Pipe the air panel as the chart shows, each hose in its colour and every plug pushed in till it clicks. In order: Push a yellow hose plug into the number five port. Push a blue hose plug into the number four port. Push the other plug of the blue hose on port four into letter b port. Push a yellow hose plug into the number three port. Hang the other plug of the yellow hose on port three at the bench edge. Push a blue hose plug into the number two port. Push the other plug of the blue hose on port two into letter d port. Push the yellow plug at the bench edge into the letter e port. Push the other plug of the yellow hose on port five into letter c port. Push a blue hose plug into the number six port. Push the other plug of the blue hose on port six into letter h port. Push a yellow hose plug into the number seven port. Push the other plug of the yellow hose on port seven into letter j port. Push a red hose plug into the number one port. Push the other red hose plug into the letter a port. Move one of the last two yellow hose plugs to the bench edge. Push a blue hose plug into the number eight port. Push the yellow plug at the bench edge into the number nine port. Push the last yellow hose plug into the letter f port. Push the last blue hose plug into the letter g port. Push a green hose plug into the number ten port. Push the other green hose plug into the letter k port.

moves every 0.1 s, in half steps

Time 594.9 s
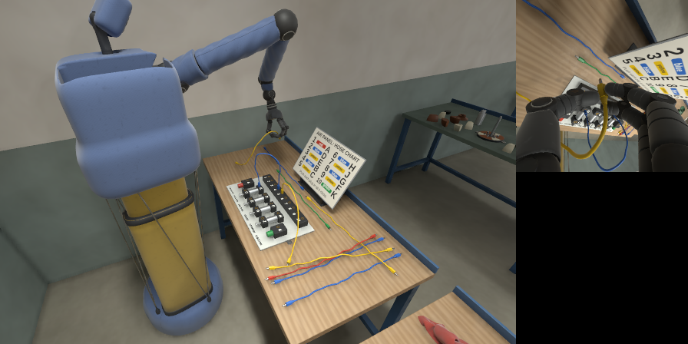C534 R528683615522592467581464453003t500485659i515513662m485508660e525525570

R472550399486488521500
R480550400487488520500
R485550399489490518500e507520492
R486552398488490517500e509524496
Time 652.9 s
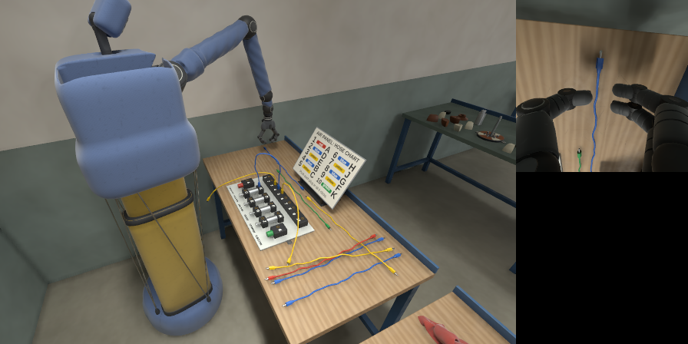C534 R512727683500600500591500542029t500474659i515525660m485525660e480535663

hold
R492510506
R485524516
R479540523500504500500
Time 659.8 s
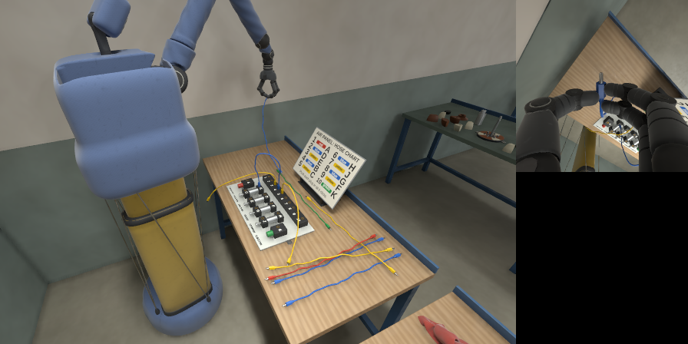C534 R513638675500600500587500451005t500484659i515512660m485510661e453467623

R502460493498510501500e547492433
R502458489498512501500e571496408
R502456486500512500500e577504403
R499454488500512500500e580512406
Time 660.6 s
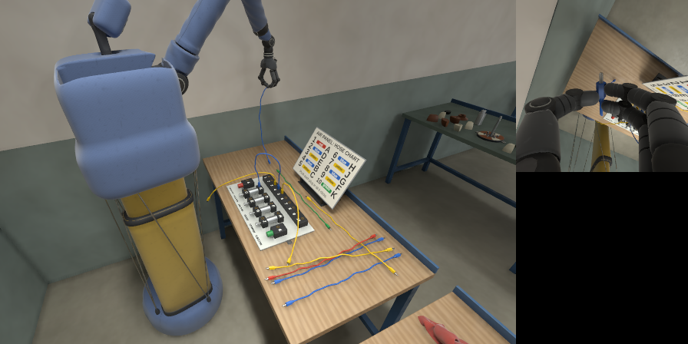C534 R513620672500600501577501436005t500484659i515512660m485510661e478467584

R488440487497516500500e560536433
R480432483499518498500e562542429
R473430480499520498500e558544434
R454432472498522501500e556550438
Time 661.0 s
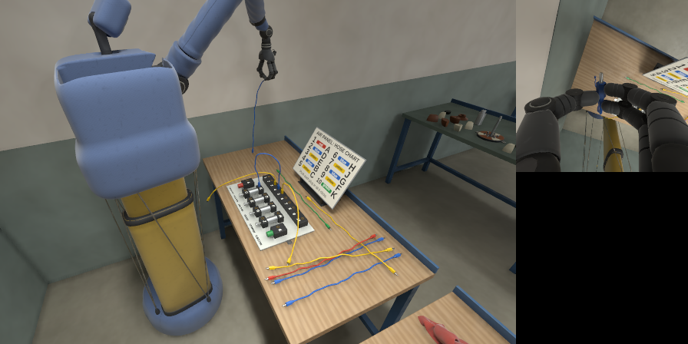C534 R509606669500600501567501426005t500484659i515512660m485510661e489474566

R433438463498524501500e555554440
R413452453497526500500e553556444
R400468445497526500500e547554453
R392484441496526501500e540550463
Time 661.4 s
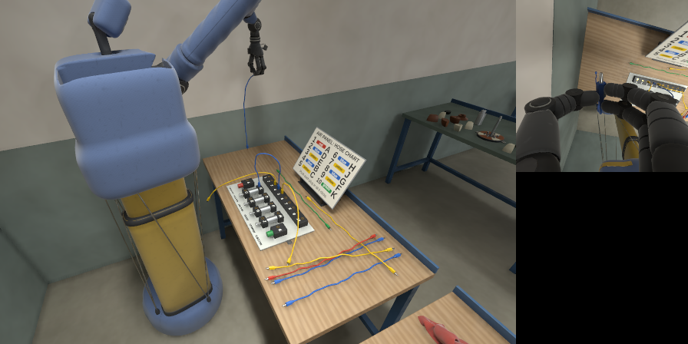C534 R491598658501600502553501415005t500484659i515512660m485510661e499485549

R388496439497524502500e533542471
R388514439497520502500e527536480
R393532440498516501500
R424560454497510502500e540554510
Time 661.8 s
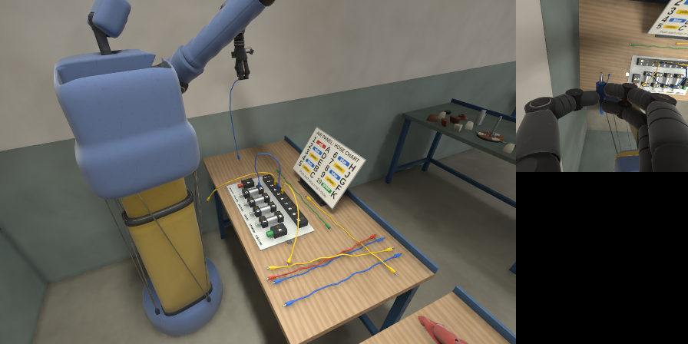C534 R470602645501600501540501408005t500484659i515512660m485510661e504492542

R466588478e553568528
R515602504e550564540
R551600522
R571590532
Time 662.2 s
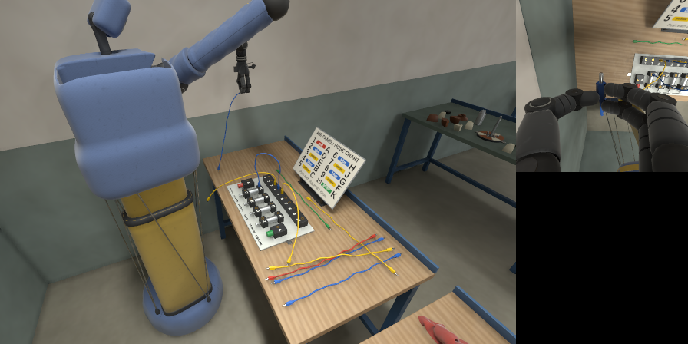C534 R476623647499600500540500408005t500484659i515512660m485510661e514504548

R581584535
R583578535
R587576537
R590574541
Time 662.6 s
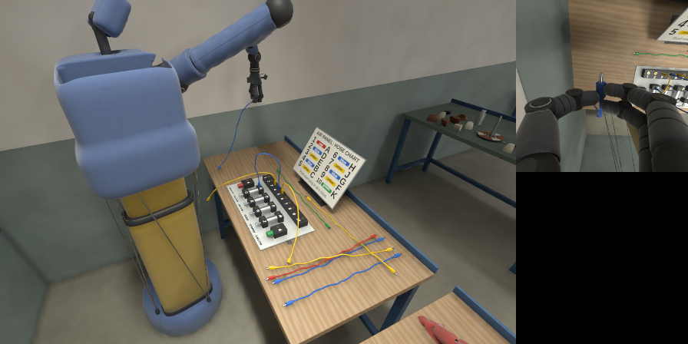C534 R494640655498600499540500408005t500484659i515512660m485510661e518512555

R591576539e521542545
R591576539e522544546
R591576539e520544550
R589576539e517544557
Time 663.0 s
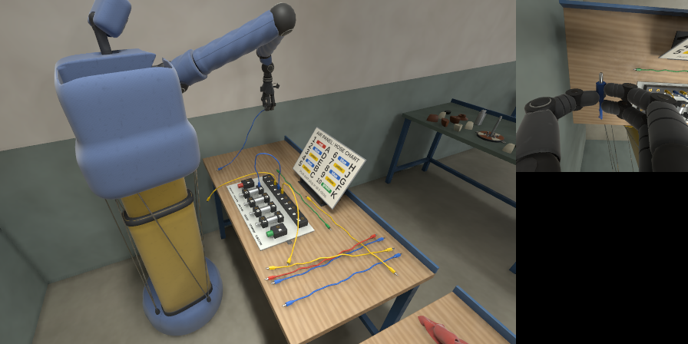C534 R513657663498600499540500408004t500484659i515512660m485510661e522520564

R586580539
R587580537
R586582536
R566564528
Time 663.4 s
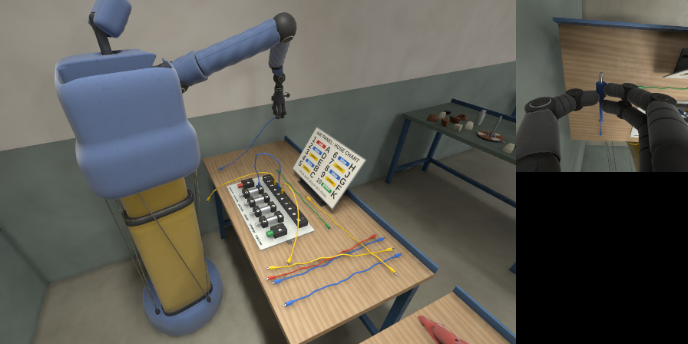C534 R531675671498600499539500408004t500484659i515512660m485510661e525528576

R532530513e506526528
R507502502e504514509
hold
hold
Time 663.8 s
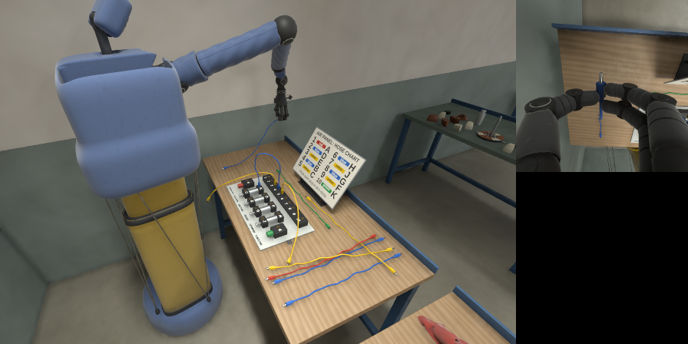C534 R534677672499600500540500408004t500484659i515512660m485510661e526531578

hold
hold
R498500504
hold
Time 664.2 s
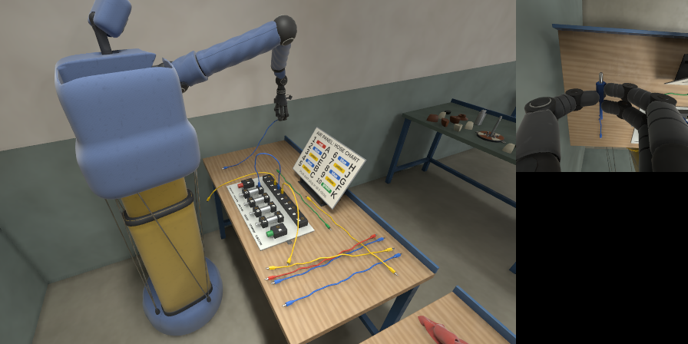C534 R534677672499600500540500408004t500484659i515512660m485510661e526531578

hold
R497496500
hold
R501500502
R527530513
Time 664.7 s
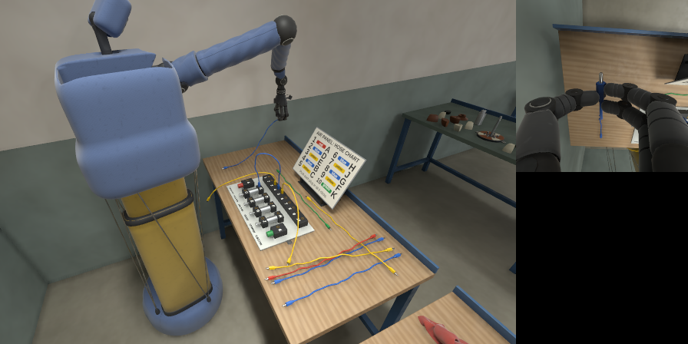C534 R534677673499600500540500408004t500484659i515512660m485510661e526531579

R558568524
R575592531e506568575
R578596535e504574576
R575594534e500572577
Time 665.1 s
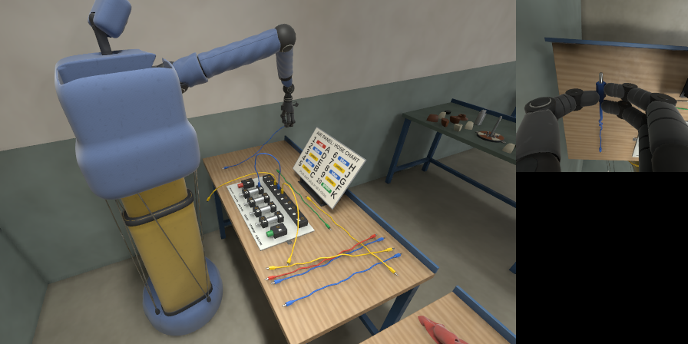C534 R548694679498600499539500408004t500484659i515512660m485510661e526542591

R573592531e495574584
R570592528e490578587
R571594529e485586588
R574594530
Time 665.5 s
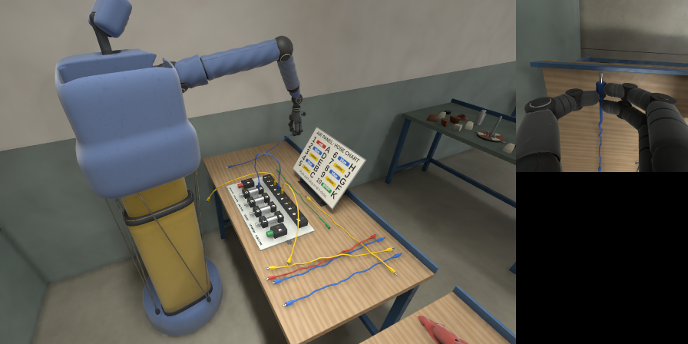C534 R563714685498600499539500408004t500484659i515512660m485510661e525556607

R574594532
R567582527
R558564524
R543540518
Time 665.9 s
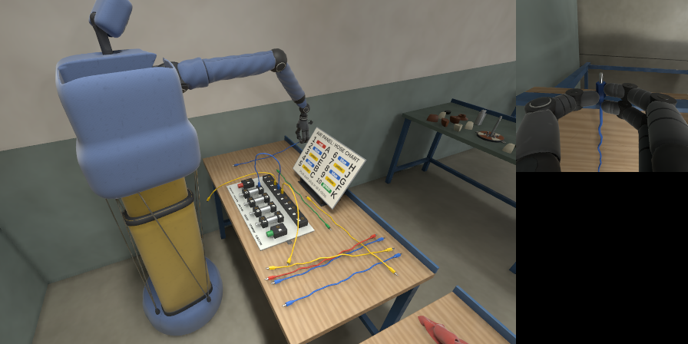C534 R578733692498600499540500408004t500484659i515512660m485510661e519572624

R530524513
R515508504
R504500499
hold
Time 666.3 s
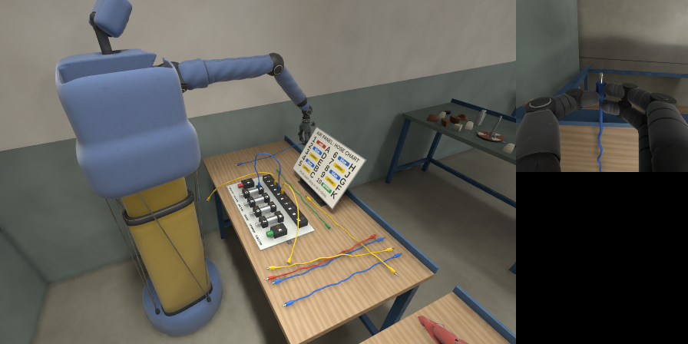C534 R582736694499600500540500408004t500484659i515512660m485510660e517577629

hold
Rt500510495i500492497m500492496
Rt500505496i500496498m500497497
Rt500497498i500505499m500507499
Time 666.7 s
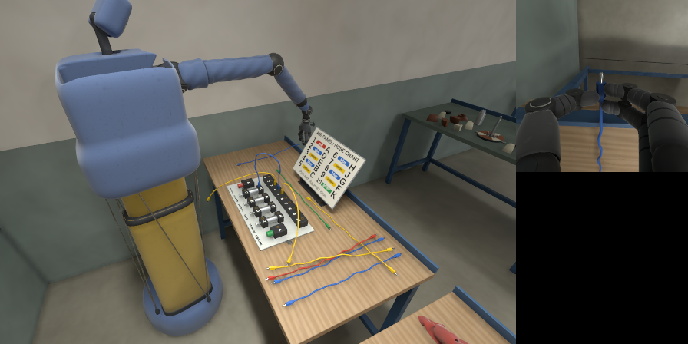C534 R582737694499600500540500408004t500484659i515512660m485510660e517577629

Rt500490501i500513500m500515500
Rt500488502i500514500m500516500
Rt500492501m500510501
Ri500504500m500504500
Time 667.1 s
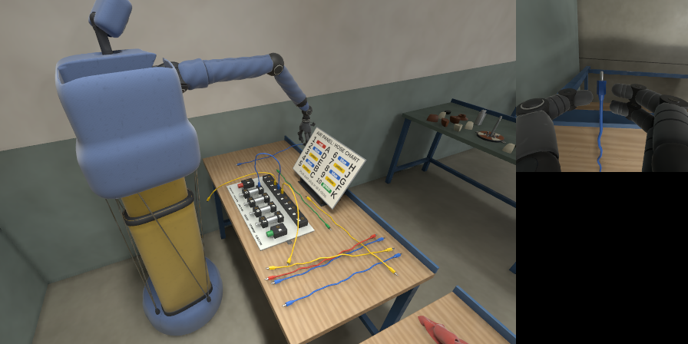C534 R582737694499600500540500408029t500473659i515525660m485525660e517577629

hold
hold
hold
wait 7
R496484495
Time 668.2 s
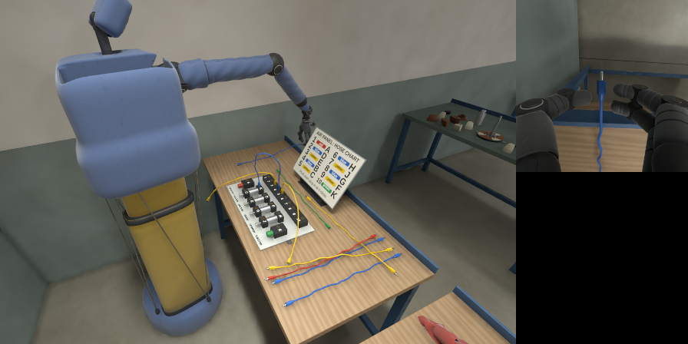C534 R582737694499600500540500408031t500473659i515526660m485526660e517577629

R497472492
R497460480
R493456468
R489462456
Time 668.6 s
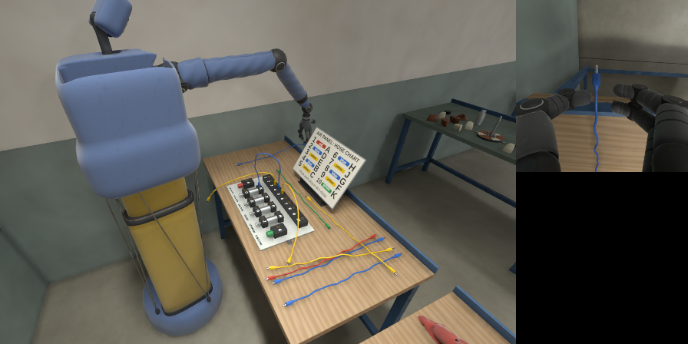C534 R582729690500600500540500408031t500473659i515526660m485526660e520571623

R486474451
R483486457
R486492468
R490496483
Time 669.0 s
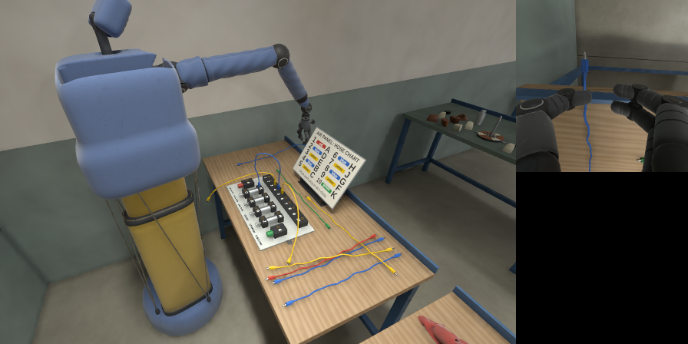C534 R579727682500600500540500408031t500473659i515526660m485526660e523564616

hold
hold
hold
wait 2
R498496494
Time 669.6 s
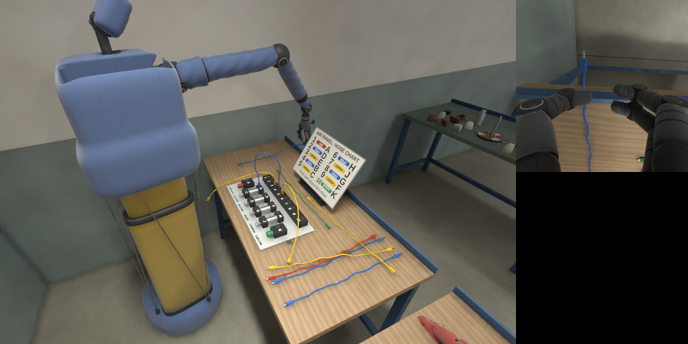C534 R579727682499600500540500408031t500473659i515526660m485526660e523564615

R498494494
hold
hold
hold
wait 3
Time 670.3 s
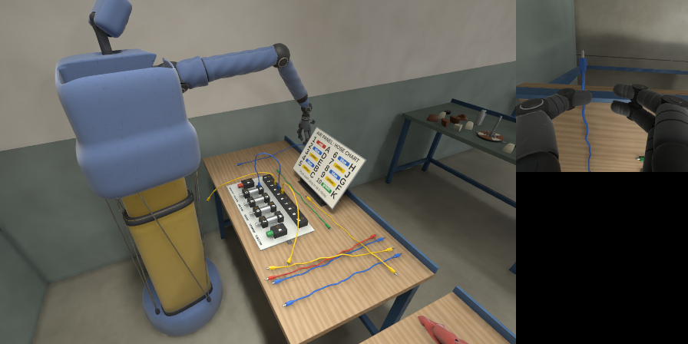C534 R579727681499600500540500408031t500473659i515526660m485526660e523564615

R503498510501500494500
R509500523502500489500
R511502534503500473500
R510504537504502455500e491516522
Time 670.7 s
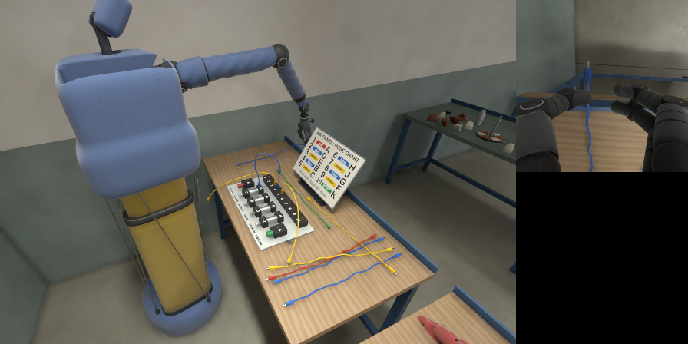C534 R582727687512599501539496408031t500473659i515526660m485526660e522564617

R506504538507502442500
R506506535508500440500
R507516532506500438500
R504524532507500442500
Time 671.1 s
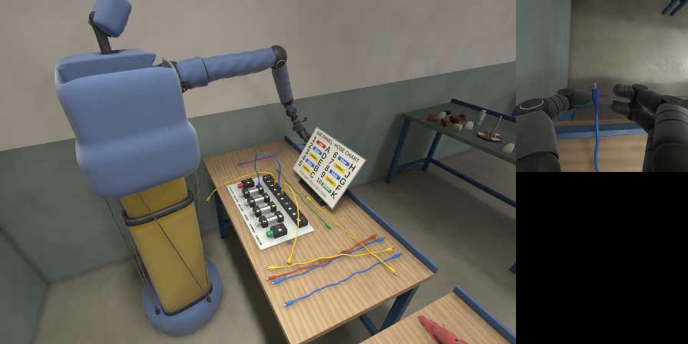C534 R585730694551586505534485407031t500473659i515526660m485526660e520567622

R497530522506500461500
R496530511502500479500
R497518500
hold
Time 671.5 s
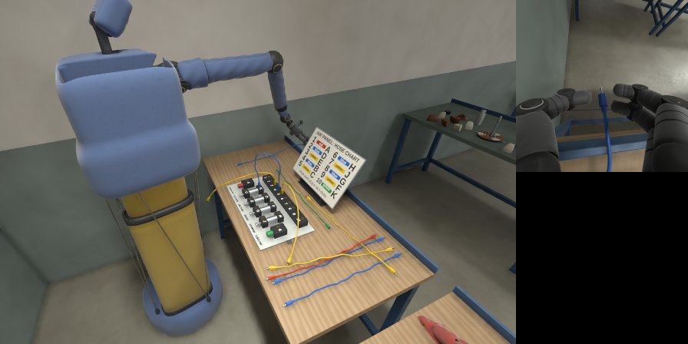C534 R585735697562578506532482407031t500473659i515526660m485526660e516575630

R498494494502500499500
hold
hold
hold
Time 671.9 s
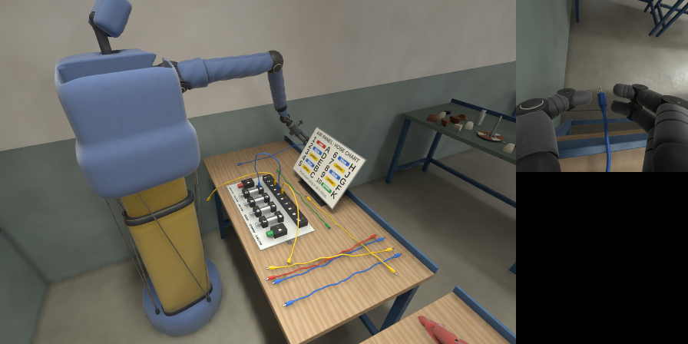C534 R584735697562578507532482407031t500473659i515526660m485526660e516574630

hold
hold
hold
R498508494
R496518491
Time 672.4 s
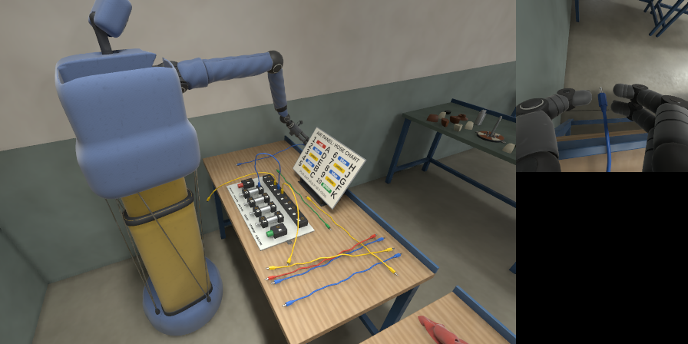C534 R584736696562578507532482407031t500473659i515526660m485526660e516575631

R494526489
R494522489500502500500
R493518490
R494512492
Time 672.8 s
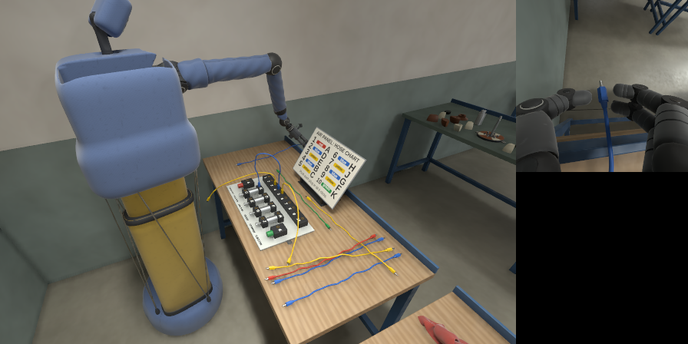C534 R583741695562578506531482407031t500473659i515526660m485526660e514578633

hold
hold
hold
hold
Rt500506500i500496500m500496500
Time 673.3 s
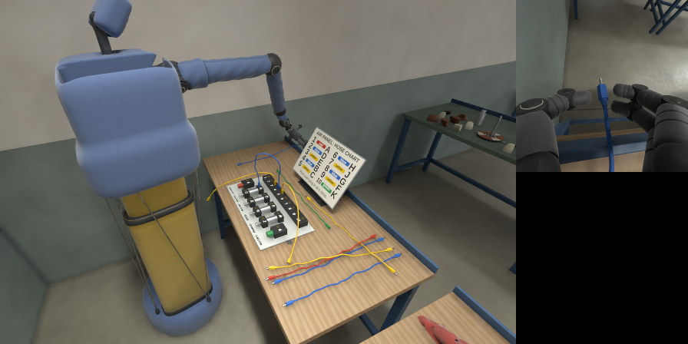C534 R583742694562578506531482407031t500473659i515526660m485526660e514578634

Rt500507500m500495500
Ri500495500m500495500
Rt500503500i500496500m500495500
Rt500502500i500496500m500495500
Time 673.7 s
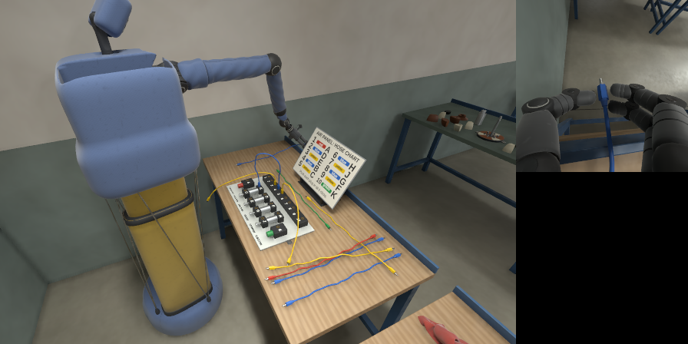C534 R583742695562578506531482407019t500479659i515521660m485520660e514578634

Rt500502500i500496500m500495500
Rt500503500i500496501m500495500
Rt500504500i500496501m500495500
Rt500504500i500495500
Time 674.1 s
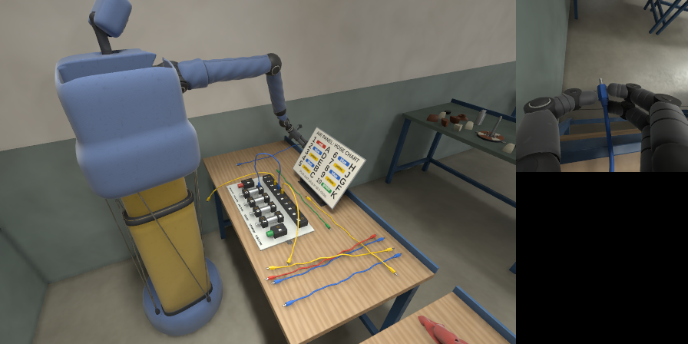C534 R583742695562578506531482407010t500483659i515516660m485514660e514578634

Rt500501500i500499500m500499500
Rt500507495i500493496m500494497
Rt500514491i500488493m500489494
Rt500515490i500485492m500487493
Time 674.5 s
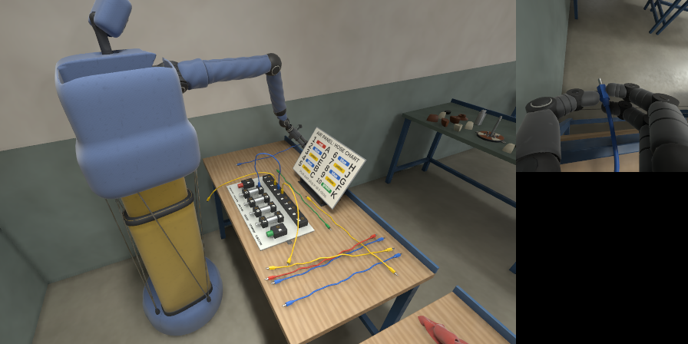C534 R583742695562578506531482407003t500486658i515515660m485508657e514578634

Rt500512492i500486492m500494496
Rt500510494i500487494m500497500
Rt500507497i500489496m500501502
Rt500503498i500492497m500504503
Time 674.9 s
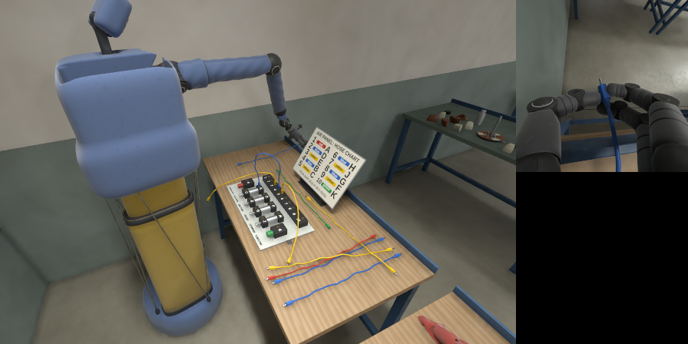C534 R583742695562578506531482407000t500487657i515516661m485503656e514578634

Rt500503499i500492498m500504503
Rt500502500i500493498
Rt500502500i500494498m500503502
Rt500502499i500495498
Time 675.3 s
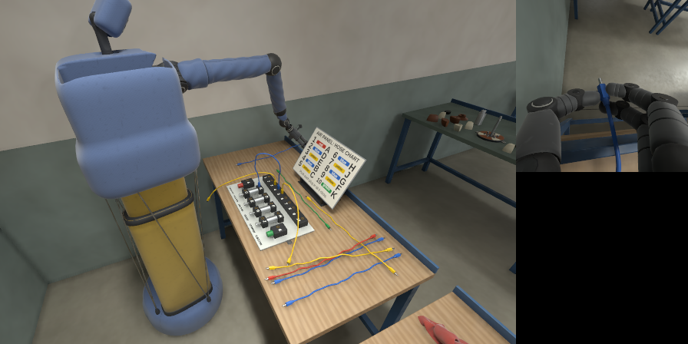C534 R583742695562578506531482407002t500486659i515515662m485507659e514578634

hold
Rt500502499
Rt500501499
hold
Ri500496498
Rm500501500
R499494498
R500480497
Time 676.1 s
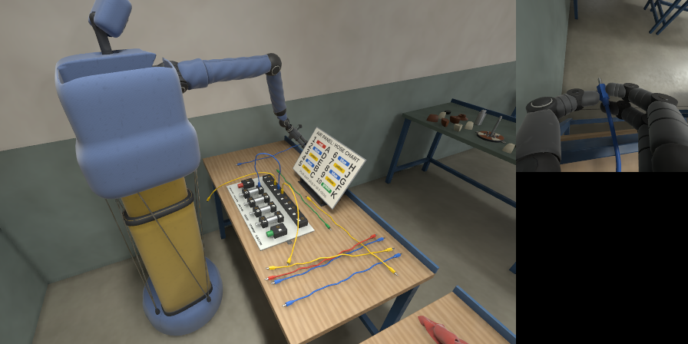C534 R583742695562578506531482407003t500485659i515514662m485508659e514578634

R502460499498498501500
R500436497495498504500
R496418495494496505500e522464459
R489400488489496506500e526456444
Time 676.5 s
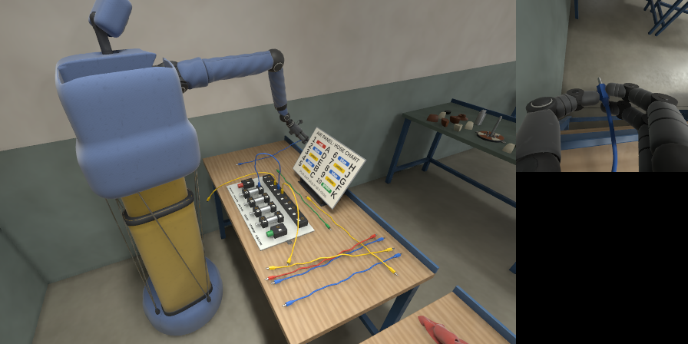C534 R583731695561579505533480408004t500485659i515514661m485509659e518571627

R477388479486494508500
R466386471484492509500t500501500
R459392461483492510500
R450402452481492511500
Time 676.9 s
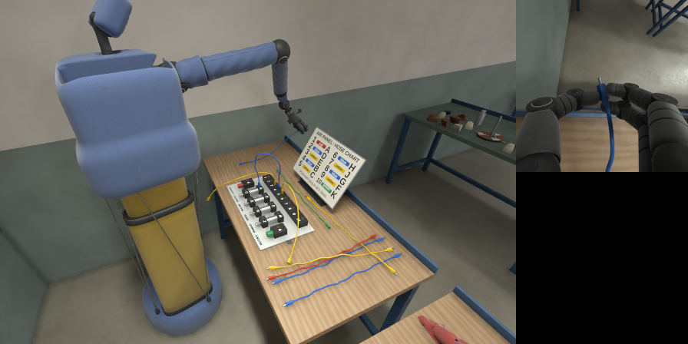C534 R578711690557582501539474412004t500485659i515514661m485509659e523557612

R444410442480492513500e511454447
R442420431479490515500e510456446
R441428424479490515500e506456448
R441438417479490515500e504462455
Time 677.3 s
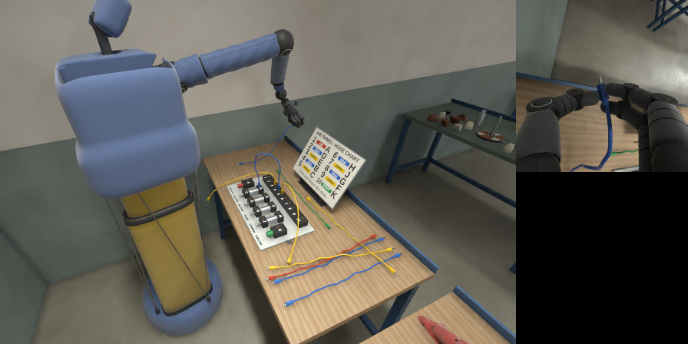C534 R565692676548587493549467420004t500485659i515514661m485509659e526545597

R439446414477488517500e501462457
R439452411477488517500e499462458
R438458406476488518500e498468464
R437466405477488519500e497468462
